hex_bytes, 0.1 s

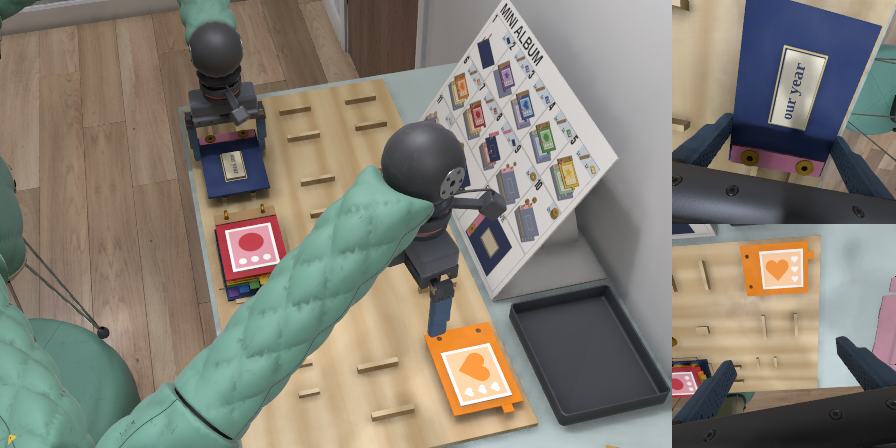R 78 826 676, 0 100 0, 39 0 -92, 110. L -210 1024 1171, -1 100 0, -97 0 -23, 105. Camera 1065, -1 72 69, 100 2 0

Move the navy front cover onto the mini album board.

8017FF8008008008000007FE80282A80080080022D
